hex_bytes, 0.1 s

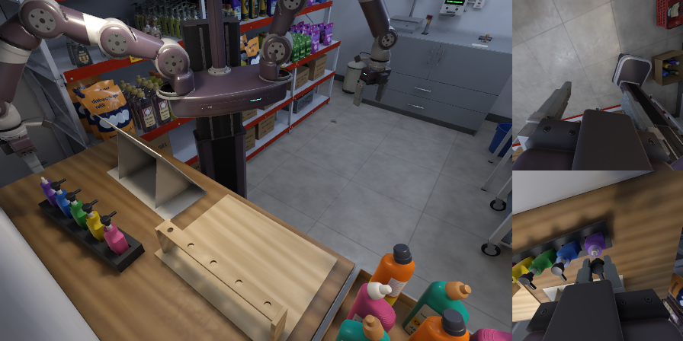R -703 565 698, 0 100 0, -74 0 67, 24. L 433 466 997, 0 100 0, -93 0 -36, 94. Base. Camera 762, 0 64 77, 100 -1 0

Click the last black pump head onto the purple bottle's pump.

800800800800800800FFF800800800800800800000800800800
